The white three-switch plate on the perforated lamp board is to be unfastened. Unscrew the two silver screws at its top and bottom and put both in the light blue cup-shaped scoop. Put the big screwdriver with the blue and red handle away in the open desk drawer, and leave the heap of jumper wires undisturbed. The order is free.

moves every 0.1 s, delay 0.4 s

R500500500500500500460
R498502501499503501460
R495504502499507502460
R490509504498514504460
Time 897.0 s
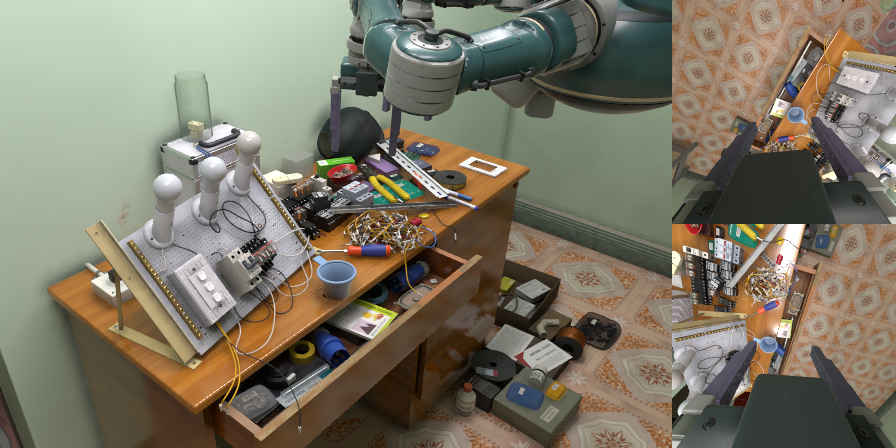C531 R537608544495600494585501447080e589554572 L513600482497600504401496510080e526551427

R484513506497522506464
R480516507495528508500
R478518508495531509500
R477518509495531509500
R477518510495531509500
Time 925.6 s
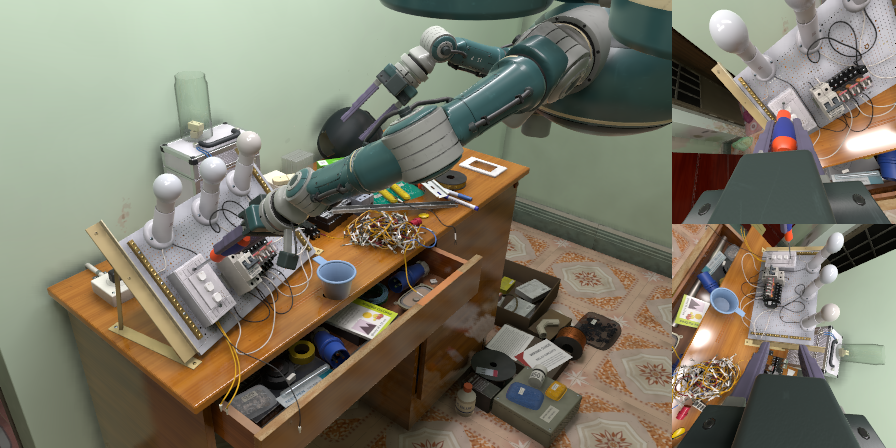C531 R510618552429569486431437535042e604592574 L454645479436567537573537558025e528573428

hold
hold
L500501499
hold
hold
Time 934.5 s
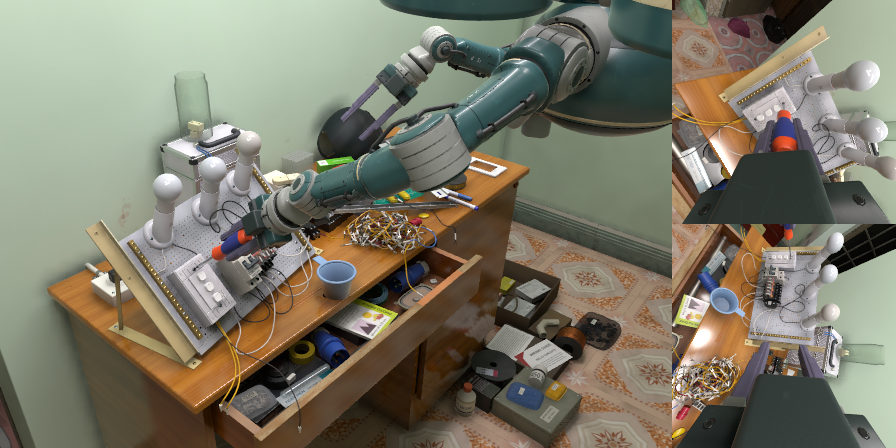C531 R510618552429569486431437535042e604592574 L455644478435565539478435573025e530574426

L500499500459541523500
L500500500467532518500
L498501501483517509500
hold
L499501501
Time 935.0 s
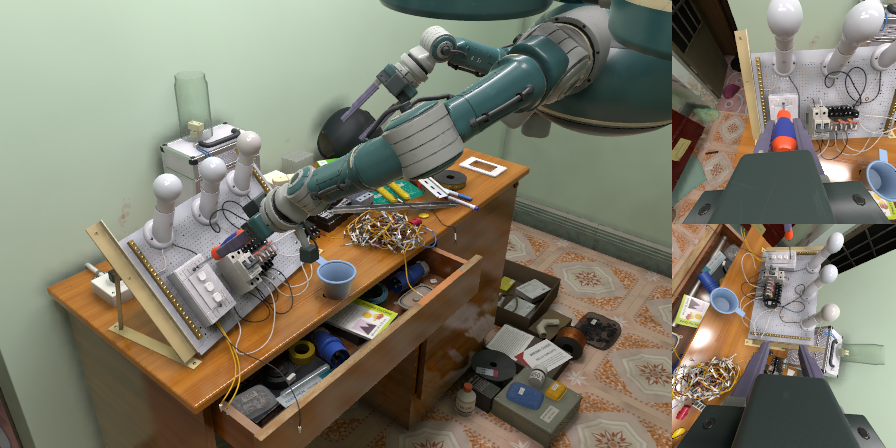C531 R510618552429569486431437535042e604592574 L454644478436567538555505583025e528571427

hold
hold
hold
hold
L499499500
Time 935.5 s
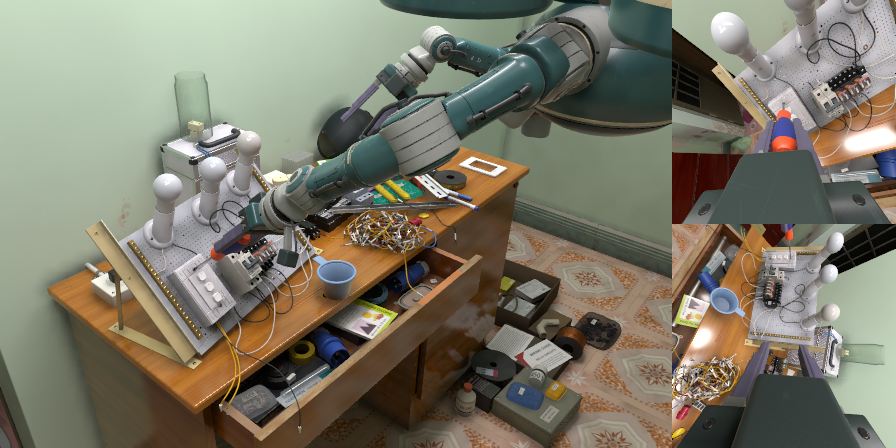C531 R510618552429569486431437535042e604592574 L454644479436568537573537557025e527571428

L498500501
L498501501
L498502501500500501500
L498501500
hold
L498501501
hold
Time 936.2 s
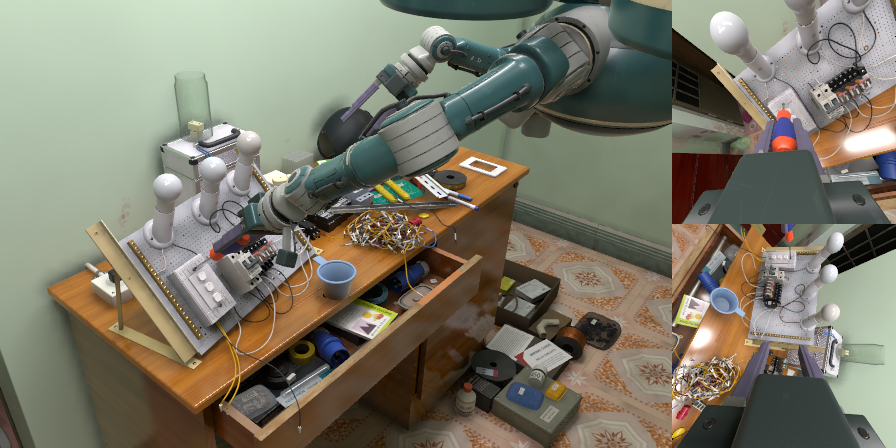C531 R510618552429569486431437535042e604592574 L453644479436567537573537558025e527571428

hold
L499501501516484491500
L499501501532467482500
L499501501541459477500
L498501500541459477500
L498501500541459477500
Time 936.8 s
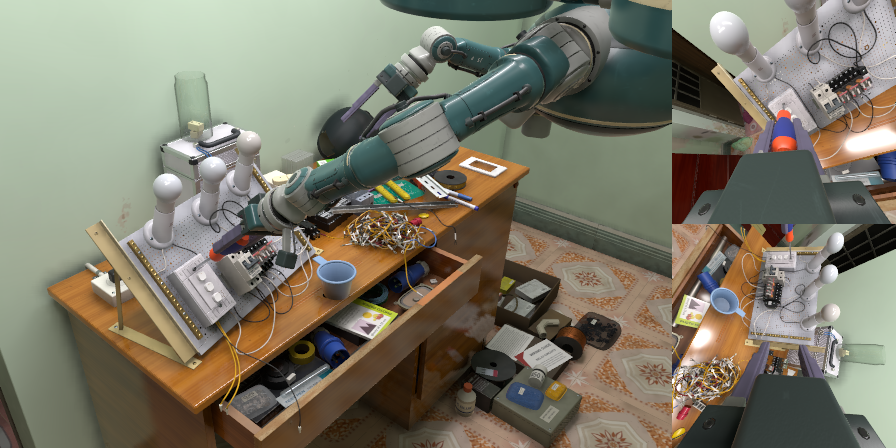C531 R510618552429569485431437535042e604592574 L453644479436567538573537558025e527572429

L499501501541458477500
L499501501542458477500e504508499
L499501500542458477500
L498501501542458477500
L498501501542458477500
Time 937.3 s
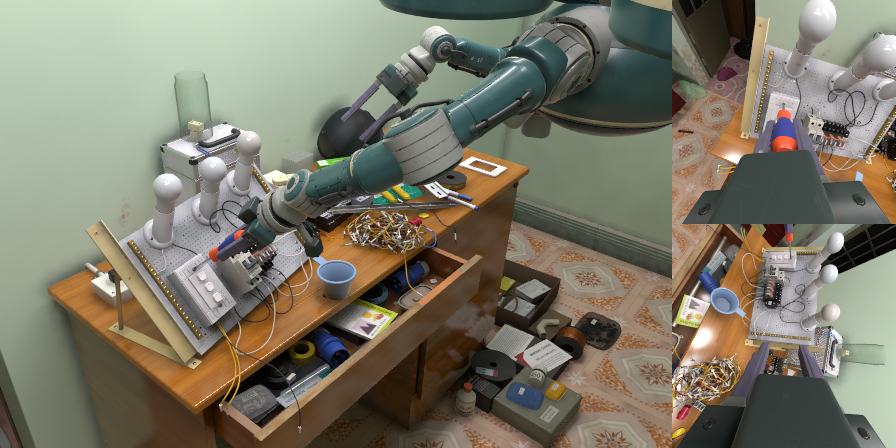C531 R510618552429569485431437535042e604592574 L453645479436566539521466592025e528574428

L499501501542458477500
L499501501541459477500
L499501501541458477500
L499501501542458477500
L499502500542458477500e513525506
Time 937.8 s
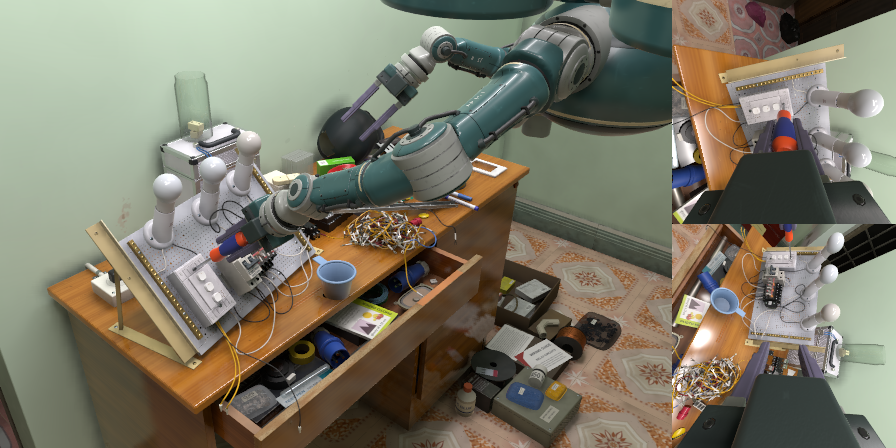C531 R510618552429569485431437535042e604592574 L453645479435565539444424532025e531579426

L499502501541459477500
L499502501541459477500
L500502501541458477500
L500502502541458477500
L499501502541459477500
